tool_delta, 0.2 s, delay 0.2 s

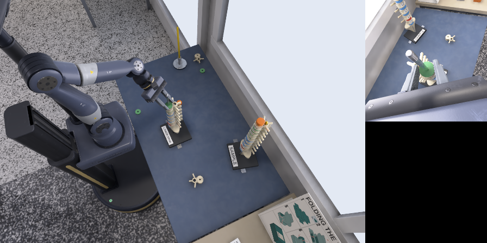R -93 936 524, 58 74 -34, -50 0 -86, 32. Base. Camera 1287, -3 91 42, 100 3 0

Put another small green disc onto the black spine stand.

R497500503500500500469 B500500500
